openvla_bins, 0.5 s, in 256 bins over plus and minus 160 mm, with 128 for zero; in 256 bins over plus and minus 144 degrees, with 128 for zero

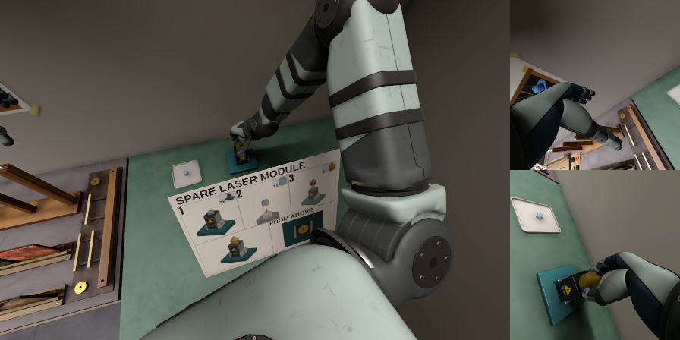R -48 -84 708, 0 50 86, -67 -64 38, 23, tips 13 22 104, 20 58 105, 5 57 105, -8 35 47. L -412 -84 346, 0 50 87, 48 76 -44, 81, tips 13 10 103, 18 -89 104, 3 -89 105, -11 -90 102. Base. Head -29 60. Camera 685, 0 -49 -87

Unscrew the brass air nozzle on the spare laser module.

127 127 128 128 101 82 25 128 132 126 128 127 128 128 128 128 128 128 128 129 128 128 128 128 128 255 128 128 128 128 128 128 128 128 128 128 128 128 128 128 128 128 128
